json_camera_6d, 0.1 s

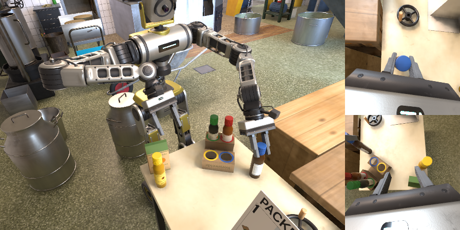R -9 44 751, 39 92 10, -82 39 -43, 65. L 312 130 741, 21 98 4, -96 21 -18, 32. Base. Camera 696, -7 -80 -59
{"right": {"position": [-0.009, 0.044, 0.751], "rotation": [0.430, -0.087, -0.899, -0.815, 0.391, -0.428], "gripper": 0.065}, "left": {"position": [0.312, 0.130, 0.741], "rotation": [0.185, -0.004, -0.983, -0.960, 0.212, -0.181], "gripper": 0.032}, "base": [0.000, 0.000, 0.000]}

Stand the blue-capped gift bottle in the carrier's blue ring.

{"right": {"position": [-0.048, 0.081, 0.735], "rotation": [0.335, -0.052, -0.941, -0.888, 0.317, -0.333], "gripper": 0.065}, "left": {"position": [0.312, 0.130, 0.740], "rotation": [0.186, -0.004, -0.983, -0.960, 0.213, -0.182], "gripper": 0.022}, "base": [0.000, 0.000, 0.000]}
